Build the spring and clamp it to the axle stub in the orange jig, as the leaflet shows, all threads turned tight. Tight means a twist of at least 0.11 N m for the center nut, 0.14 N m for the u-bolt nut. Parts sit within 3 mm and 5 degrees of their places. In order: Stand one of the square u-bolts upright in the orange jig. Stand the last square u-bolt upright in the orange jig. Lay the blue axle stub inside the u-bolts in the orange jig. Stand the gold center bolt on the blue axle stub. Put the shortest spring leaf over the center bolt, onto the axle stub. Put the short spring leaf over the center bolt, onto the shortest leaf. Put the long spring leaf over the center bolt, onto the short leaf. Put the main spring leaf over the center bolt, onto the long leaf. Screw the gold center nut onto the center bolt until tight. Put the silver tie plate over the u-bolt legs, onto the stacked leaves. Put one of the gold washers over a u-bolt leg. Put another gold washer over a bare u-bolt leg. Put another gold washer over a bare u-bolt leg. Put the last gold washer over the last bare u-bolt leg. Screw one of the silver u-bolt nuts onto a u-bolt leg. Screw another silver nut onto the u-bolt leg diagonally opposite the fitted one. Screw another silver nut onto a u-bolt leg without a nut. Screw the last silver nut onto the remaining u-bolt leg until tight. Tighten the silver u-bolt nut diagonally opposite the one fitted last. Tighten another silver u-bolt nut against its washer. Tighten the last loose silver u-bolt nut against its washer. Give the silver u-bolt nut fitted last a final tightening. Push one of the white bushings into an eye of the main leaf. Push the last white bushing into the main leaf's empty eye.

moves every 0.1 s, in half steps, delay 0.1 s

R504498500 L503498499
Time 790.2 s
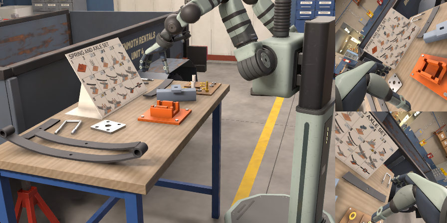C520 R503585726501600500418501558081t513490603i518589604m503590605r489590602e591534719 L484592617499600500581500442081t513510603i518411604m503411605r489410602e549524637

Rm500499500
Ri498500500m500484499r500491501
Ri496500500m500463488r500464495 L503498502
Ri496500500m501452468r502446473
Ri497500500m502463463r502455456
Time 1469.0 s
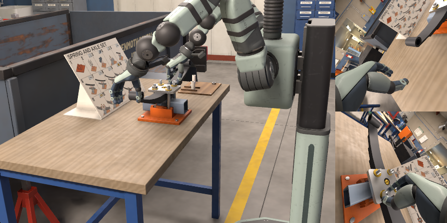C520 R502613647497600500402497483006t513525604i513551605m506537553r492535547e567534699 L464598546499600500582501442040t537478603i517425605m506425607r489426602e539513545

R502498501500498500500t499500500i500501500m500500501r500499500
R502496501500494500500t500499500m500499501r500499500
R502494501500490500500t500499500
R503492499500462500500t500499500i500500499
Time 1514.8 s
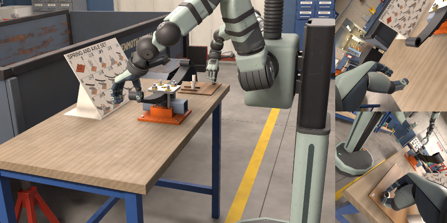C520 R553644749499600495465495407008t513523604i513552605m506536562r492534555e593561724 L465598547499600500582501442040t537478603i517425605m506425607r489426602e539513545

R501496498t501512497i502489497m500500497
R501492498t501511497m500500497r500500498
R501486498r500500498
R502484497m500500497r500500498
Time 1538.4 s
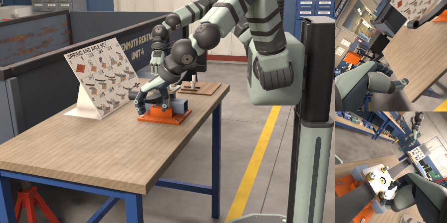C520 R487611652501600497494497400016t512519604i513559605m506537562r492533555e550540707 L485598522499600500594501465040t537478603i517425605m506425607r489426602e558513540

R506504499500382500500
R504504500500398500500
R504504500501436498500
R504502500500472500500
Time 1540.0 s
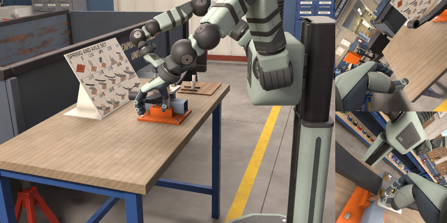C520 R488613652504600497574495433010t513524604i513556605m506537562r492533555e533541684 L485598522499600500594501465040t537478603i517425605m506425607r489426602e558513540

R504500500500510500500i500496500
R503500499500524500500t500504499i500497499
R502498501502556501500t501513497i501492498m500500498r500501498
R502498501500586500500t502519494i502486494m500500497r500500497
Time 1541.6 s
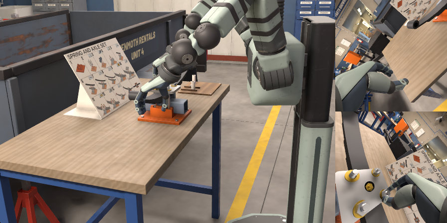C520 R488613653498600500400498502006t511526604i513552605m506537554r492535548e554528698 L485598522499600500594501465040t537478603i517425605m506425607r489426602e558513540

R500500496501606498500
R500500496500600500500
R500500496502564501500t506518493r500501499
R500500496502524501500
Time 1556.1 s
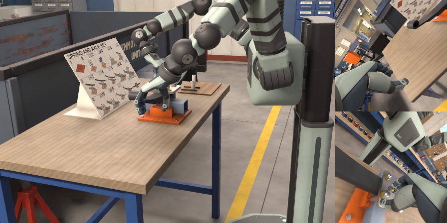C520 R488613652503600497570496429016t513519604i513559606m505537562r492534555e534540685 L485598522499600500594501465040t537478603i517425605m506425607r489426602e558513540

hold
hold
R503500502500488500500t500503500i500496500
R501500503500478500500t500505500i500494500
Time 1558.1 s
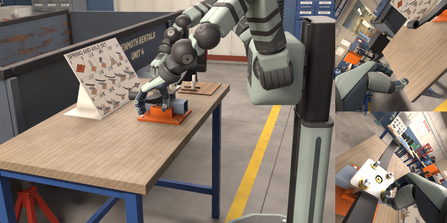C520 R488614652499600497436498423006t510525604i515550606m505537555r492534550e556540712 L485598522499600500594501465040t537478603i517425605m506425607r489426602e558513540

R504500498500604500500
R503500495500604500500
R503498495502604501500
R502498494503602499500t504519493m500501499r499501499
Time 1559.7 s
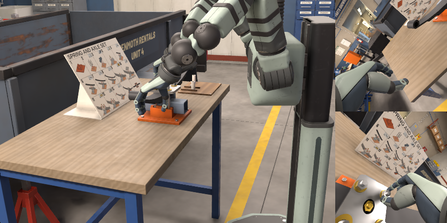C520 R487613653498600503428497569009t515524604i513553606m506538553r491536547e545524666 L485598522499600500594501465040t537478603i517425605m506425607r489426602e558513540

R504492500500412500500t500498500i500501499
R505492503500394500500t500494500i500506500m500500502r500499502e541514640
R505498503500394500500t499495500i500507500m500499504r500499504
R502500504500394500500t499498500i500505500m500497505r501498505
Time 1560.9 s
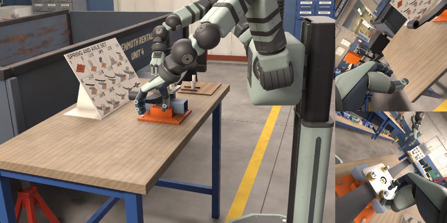C520 R488612652501600497493497400016t513519604i513559605m506536562r492534555e550540708 L485598522499600500594501465040t537478603i517425605m506425607r489426602e558513540

R504504500500382500500
R504504500500398500500
R504504500501438498500
R504502500501474498500
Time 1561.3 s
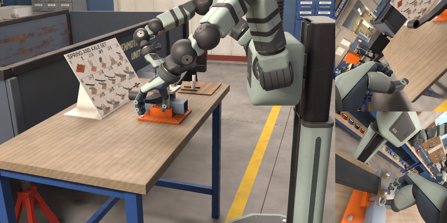C520 R487613652503600497561496421016t513519604i513559605m506536562r492534555e535540689 L485598522499600500594501465040t537478603i517425605m506425607r489426602e558513540

R503500502500492500500
R503498502
hold
R503498499500500500500
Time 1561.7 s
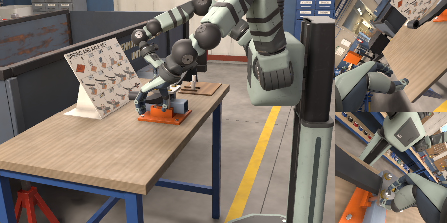C520 R488614652504600497570496429016t513519604i513559605m506536562r492534555e533541685 L485598522499600500594501465040t537478603i517425605m506425607r489426602e558513540

hold
hold
hold
R503500502500514500500t500501500i500499500
R503502502498524499500t500504500i500495500
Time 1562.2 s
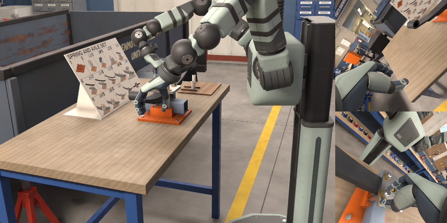C520 R488613652504600497570496429016t513519604i513559605m506536562r492534555e533540685 L485598522499600500594501465040t537478603i517425605m506425607r489426602e558513540

R503502502498518499500t500505500
Ri500495500
R502498501502502501500t500504500i501494500
R500498500501504503500t500504500
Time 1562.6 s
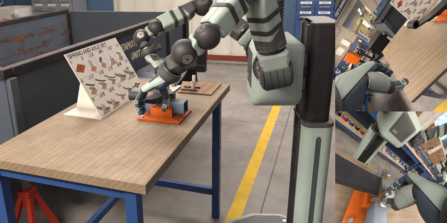C520 R488614652504600497561495421010t513523604i513555605m506536562r492534555e535541689 L485598522499600500594501465040t537478603i517425605m506425607r489426602e558513540

R503498499499510502500i500499500
R503500502500522500500t500506499i500493498
R502500501500558500500t501513496i502486495m500500497r500500498
R503500499500592500500t502518493i503480492e552510586
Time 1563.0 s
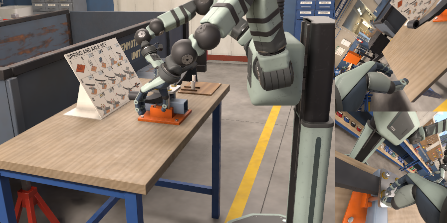C520 R488614652503600497555496416007t512525605i513553606m506536562r492534555e536540691 L485598522499600500594501465040t537478603i517425605m506425607r489426602e558513540

R504500500500610500500i503482493r500500497
R503500502500612500500t502519493i503482493m500500497
R500500500500612500500t503519494r500500498
R501500498500612500500t504518494i503481493m500500497r500500498
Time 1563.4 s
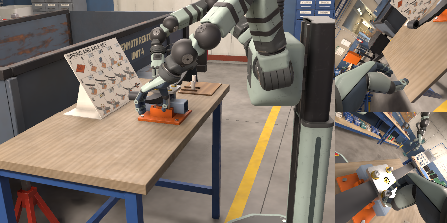C520 R488614652501600497484497401006t511526604i513552605m506537559r492534553e549542708 L485598522499600500594501465040t537478603i517425605m506425607r489426602e558513540

R501500498500614500500
R502500501500612500500m500500497r500500498
R502500501502610501500e488456449
R500500500502604501500m500500498r500500498e463464436
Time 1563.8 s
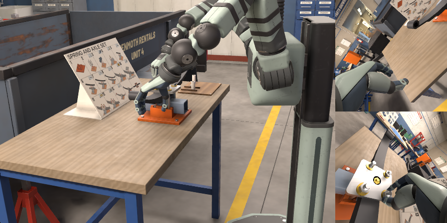C520 R488614652499600498417498445006t511526604i513552605m506537556r492534551e557538711 L485598522499600500594501465040t537478603i517425605m506425607r489426602e558513540

R500500500502570501500e463482450
Rm500501498r500501498
hold
hold
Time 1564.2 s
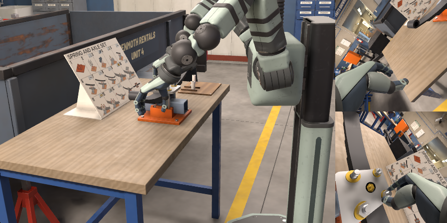C520 R488614652497600500400497491006t512526604i513551605m506537554r492534549e552533701 L485598522499600500594501465040t537478603i517425605m506425607r489426602e558513540

hold
Rr500501499
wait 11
Rt504519494
hold
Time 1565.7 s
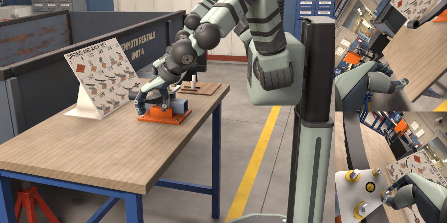C520 R488614653497600500400497492006t512526604i513551605m506538553r492536547e551533701 L485598522499600500594501465040t537478603i517425605m506425607r489426602e558513540

hold
Rt502514495i502486495
Rt501505499i501495499
Rt500499500i500501500
hold
Rt500499500i500501500
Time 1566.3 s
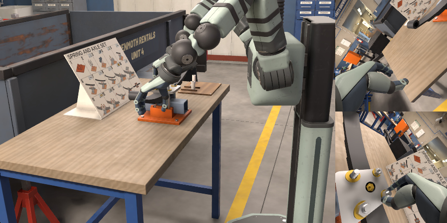C520 R488614653497600500400497492007t513525605i513552606m506538553r492536547e551533701 L485598522499600500594501465040t537478603i517425605m506425607r489426602e558513540

hold
Rt500497500i500502500
Rt500493499i500507499m500499502r500499502
Rt500494500i500508499m500500504r500499504
Rt500497500i500505500m500500505r500500505
R503494499i500501500m499500505r500499505
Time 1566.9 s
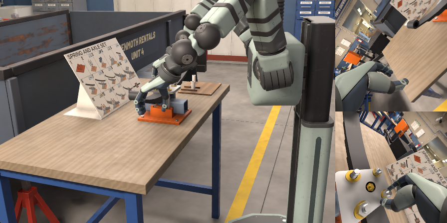C520 R488614653497600500400497492017t513519604i513559605m506537554r492535549e551533701 L485598522499600500594501465040t537478603i517425605m506425607r489426602e558513540

R503478499t500501500m499500505r500499504
R503464502m500499504r500499503
R503460502m500500502r500500502
R502464504m500500502
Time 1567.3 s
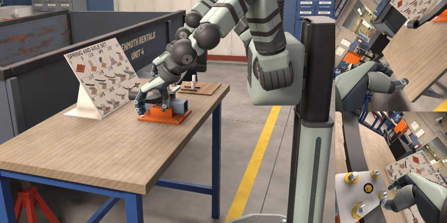C520 R488610653497600501400497492017t513518604i513560605m505537560r492534554e553531701 L485598522499600500594501465040t537478603i517425605m506425607r489426602e558513540

R502472523500504500500r500500501
R503482547500506500500
R503488576499508502500
R505492599499510502500
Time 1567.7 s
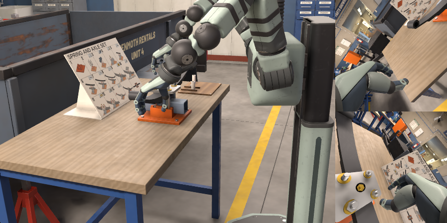C520 R488605656497600501400497493017t513519604i513560605m505537562r492534555e558530704 L485598522499600500594501465040t537478603i517425605m506425607r489426602e558513540

R508496617500512500500e549542567
R512498622500512500500e552550567
R519500622500512500500e556560565
R530500619500512500500e555582566
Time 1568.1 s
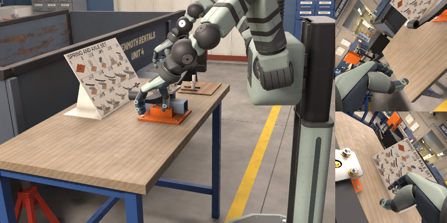C520 R489603680497600500400497502017t513519604i513560605m505537562r492534555e569539718 L485598522499600500594501465040t537478603i517425605m506425607r489426602e558513540

R543500614501512498500e553604565
R555498611501512498500e557600551
R564498608503512499500e559598538
R568498598502512501500e553590525
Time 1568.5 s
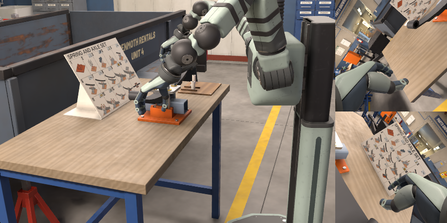C520 R497604705497600500401497511017t513519604i513560605m505537562r492534555e582559731 L485598522499600500594501465040t537478603i517425605m506425607r489426602e558513540

R549498565e536556511
R520498525501504498500
hold
R500498496
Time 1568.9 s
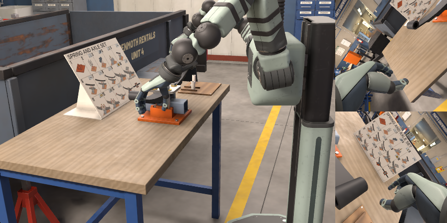C520 R507603720497600500401497516017t513519604i513560605m505537562r492534555e590572735 L486598523499600500594501465040t537478603i517425605m506425607r489426602e558513540

hold
hold
hold
hold
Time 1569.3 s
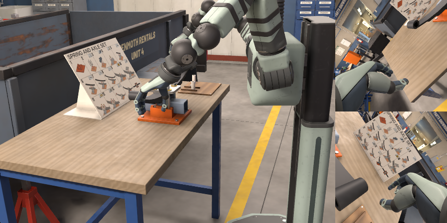C520 R507604719497600501401497517017t513519604i513560605m505537562r492534555e590571735 L485598522499600500594501465040t537478603i517425605m506425607r489426602e558513540

hold
R502498497 L501500498
R500498496
hold
hold
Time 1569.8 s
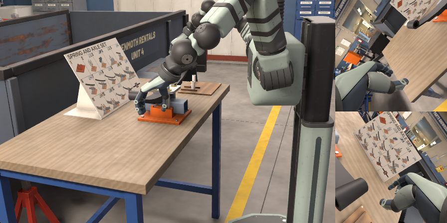C520 R506603719497600501401497517017t513519604i513560605m505537562r492534555e590571735 L485598523499600500594501465040t537478603i517425605m506425607r489426602e558513540

R503498499500498500500
R502500504499488502500
R502500508499472502500
R500502514502454501500
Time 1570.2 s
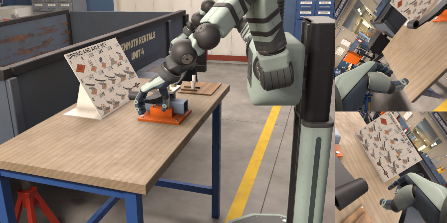C520 R506603719497600501401497513017t513519604i513560605m505537562r492534555e590572735 L485598522499600500594501465040t537478603i517425605m506425607r489426602e558513540

R500502519502440501500
R498504522500428500500e487498501
R498504525500420500500
R501508524502410501500
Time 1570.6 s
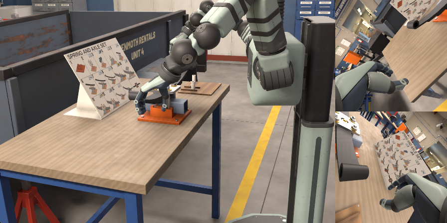C520 R506604723497600499403497474017t513519604i513560605m505537562r492534555e590575735 L485598523499600500594501465040t537478603i517425605m506425607r489426602e558513540

R504510524501412503500
R513514520500418500500e436418473
R519516519500422500500e424404459
R522510521501428503500e414408445
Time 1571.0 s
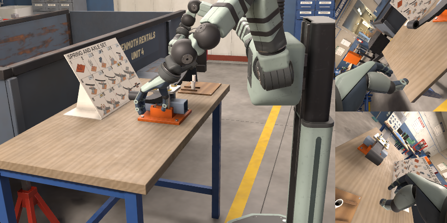C520 R507607728499600496438497422017t513519604i513560605m505537562r492534555e579562732 L485598523499600500594501465040t537478603i517425605m506425607r489426602e558513540

R520512517501432503500e407428438
R518514516501432503500e419448438
R522516517502426501500e435466446
R530516519501420498500e444482457
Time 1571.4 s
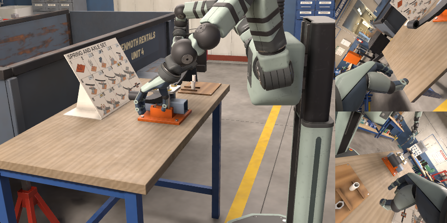C520 R510611732499600496484496401017t513519604i513560605m505537562r492534555e561546720 L485598522499600500594501465040t537478603i517425605m506425607r489426602e558513540

R530518519500418500500e451494466
R527522517500418500500e456502472
R525526516500420500500e461506475
R525532513500420500500e462508473
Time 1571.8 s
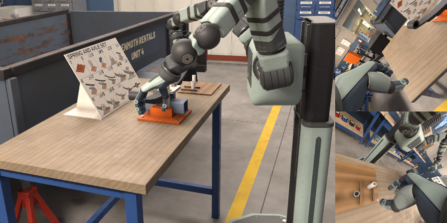C520 R515615737502600496542495409017t513519604i513560605m505537562r492534555e551544712 L485598523499600500594501465040t537478603i517425605m506425607r489426602e558513540

R524540511502422501500e457510470
R526548507502426501500e450516463
R526552505500428500500e442524453
R522554502500438500500e437538450
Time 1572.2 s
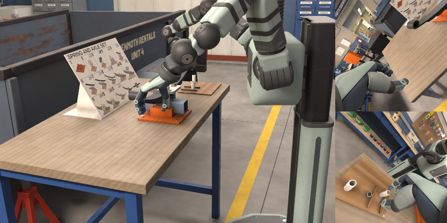C520 R521624740504600498584496446017t513519604i513560605m505537562r492534555e542546705 L485598523499600500594501465040t537478603i517425605m506425607r489426602e558513540

R514554500499454502500e443546459
R511548498497470501500e460546474
R508536498e476536489
R504524498500496500500e490524501
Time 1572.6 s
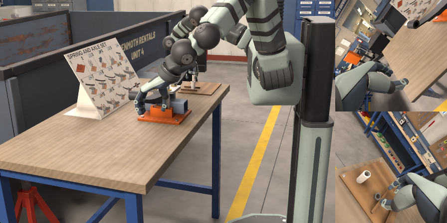C520 R524635740504600499597496478017t513519604i513560605m505537562r492534555e531554696 L485598522499600500594501465040t537478603i517425605m506425607r489426602e558513540

R501510498e497514505
R503504499
hold
hold
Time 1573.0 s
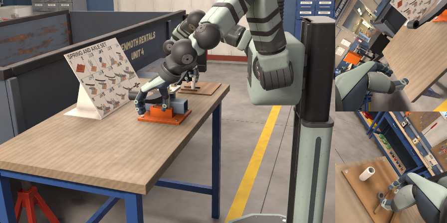C520 R525639740504600499598496480017t513519604i513560605m505537562r492534555e529558696 L485598522499600500594501465040t537478603i517425605m506425607r489426602e558513540

R501498498
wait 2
R502506501500502500500
R502514501500504500500
R502520501500504500500
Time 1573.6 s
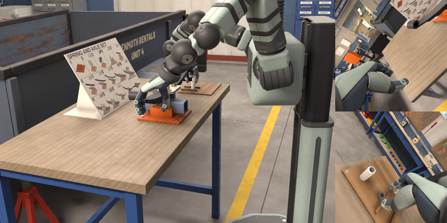C520 R524640740504600499598496479017t513519604i513560605m505537562r492534555e529558697 L485598522499600500594501465040t537478603i517425605m506425607r489426602e558513540

R502520501e502522516
R503516499499502502500e502522516
R503512499e501516510
R501506498500500500500e501510506
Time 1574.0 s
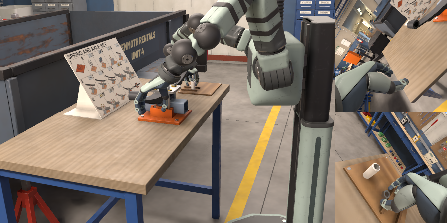C520 R524644741504600498597496477017t513519604i513560605m505537562r492534555e529562699 L485598522499600500594501465040t537478603i517425605m506425607r489426602e558513540

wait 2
Rt500499500
Rt500501500i500499500
Rt500504500i500496500
hold
Rt500504500i500496500
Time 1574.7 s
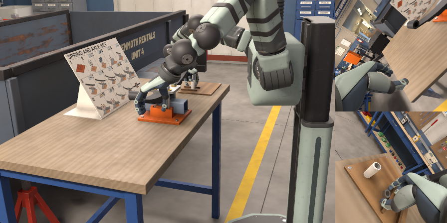C520 R524644741504600498597496477016t513519604i513559605m505537562r492534555e530563700 L485598522499600500594501465040t537478603i517425605m506425607r489426602e558513540

Rt500504500i500496500
Rt500504500i500496500
Rt500504500i500496500
Rt499505500i500495500
